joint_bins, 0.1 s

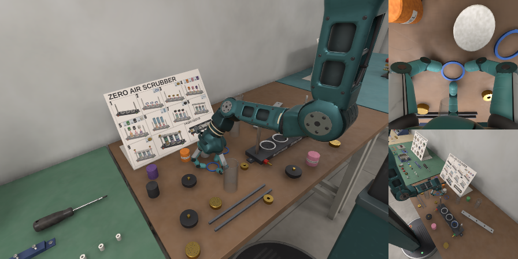R joints -6 -10 92 36 -60 115, 347 84 801, 0 0 -100, -52 -85 0, 49, tips 0 -33 137, 28 16 137, -29 16 137. Torso joints 811. Base. Camera -113 436 1336, 72 -45 -53, -57 -82 -8

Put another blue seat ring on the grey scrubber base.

128 128 128 128 128 128 85 128 128 128 128 128 128 128 128 128 128 128 128 128
